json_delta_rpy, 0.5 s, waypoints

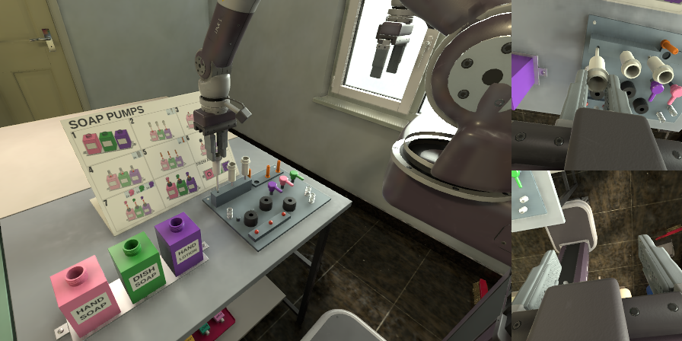R 349 -275 362, 0 0 -100, 0 -100 0, 94. L 528 196 173, 1 0 -100, -1 -100 0, 24. Base. Camera 35 536 519, 59 -59 -55, -68 -73 5

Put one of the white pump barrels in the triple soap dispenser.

{"right": {"position": {"x": 0.3, "y": -0.1, "z": 0.1}, "rotation": {"roll": 0.1, "pitch": -0.2, "yaw": 0.0}}, "left": {"position": {"x": -27.2, "y": 95.0, "z": 68.3}, "rotation": {"roll": -0.4, "pitch": 0.3, "yaw": 0.3}, "grip": 0.23}, "base": {"forward": 0.2, "left": 0.0, "turn_left": 0.0}}
